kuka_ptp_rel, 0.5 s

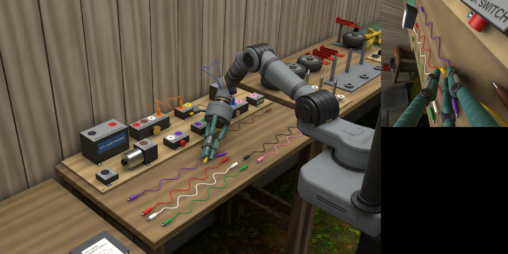R joints 0 12 68 76 12 97 28, 541 134 21, -37 75 -55, 90 13 -42, 19. Torso joints 722. Base. Camera -401 1159 937, 61 -61 -50, -70 -71 1

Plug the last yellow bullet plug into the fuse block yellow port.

PTP_REL {A1 0.00, A2 -0.05, A3 -0.08, A4 -0.01, A5 -0.17, A6 0.00, A7 0.32}
GRIP(5.1)
